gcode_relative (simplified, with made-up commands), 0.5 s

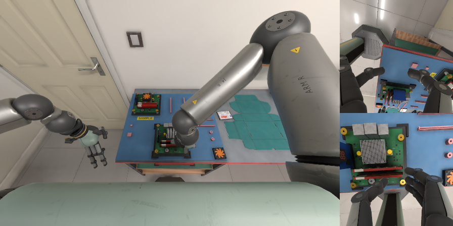R 351 -66 111, 24 -4 -97, 2 -100 4, 38, tips 0 -28 145, 23 27 146, 0 27 146, -23 27 147. L 336 330 134, 4 -17 -98, 99 17 1, 46, tips 0 33 129, 23 -103 129, 0 -31 131, -23 -102 129. Base. Head 0 54. Camera 127 4 692, 58 0 -81, 0 -100 0

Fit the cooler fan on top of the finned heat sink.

T1 G91 G1 X-16.2 Y-140.5 Z-9.1 A0.8 B8.6 C0.4 S79.2
T1 M100 (thumb) 0.0 -16.0 0.2
T1 M100 (index) 0.0 15.7 0.2
T1 M100 (middle) 0.0 15.3 0.1
T1 M100 (ring) 0.0 15.4 0.1
T2 G91 G1 X0.4 Y-0.6 Z0.1 A0.0 B0.0 C0.0 S46.2
